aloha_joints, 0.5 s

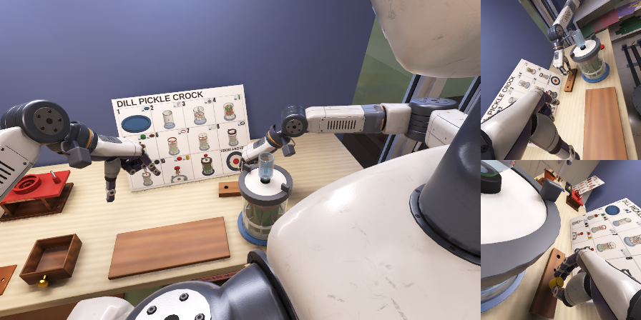R joints 73 39 -86 99 79 -48 -5, 547 -59 63, 0 0 -100, 45 89 0, 14, tips 15 32 125, 24 60 125, 7 62 125, -10 41 60, -21 41 54. L joints 72 70 -60 109 107 -71 -31, 487 265 217, 0 0 -100, -39 92 0, 69, tips 15 12 123, 15 -101 125, 7 -43 74, -10 -40 66, -22 -39 59. Torso joints 749. Base. Camera 2 203 621, 72 -29 -63, -39 -92 -2
[1.249, 1.222, -1.052, 1.900, 1.862, -1.246, -0.541, 0.72, 0.015, 0.012, 0.123, 0.015, -0.101, 0.125, 0.007, -0.043, 0.074, -0.010, -0.040, 0.066, -0.022, -0.039, 0.059, 1.275, 0.682, -1.504, 1.720, 1.375, -0.842, -0.081, 0.15, 0.015, 0.032, 0.125, 0.024, 0.060, 0.125, 0.007, 0.062, 0.125, -0.010, 0.041, 0.060, -0.021, 0.041, 0.054, 0.749, 0.000, 0.000, 0.000]

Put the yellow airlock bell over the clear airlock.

[1.248, 1.222, -1.052, 1.900, 1.861, -1.245, -0.541, 0.72, 0.015, 0.011, 0.123, 0.016, -0.105, 0.124, 0.007, -0.044, 0.073, -0.010, -0.040, 0.066, -0.021, -0.039, 0.059, 1.461, 0.723, -1.441, 1.884, 1.472, -1.006, 0.063, 0.00, 0.015, 0.039, 0.123, 0.023, 0.058, 0.124, 0.006, 0.058, 0.124, -0.010, 0.042, 0.059, -0.021, 0.041, 0.054, 0.749, 0.000, 0.000, 0.000]
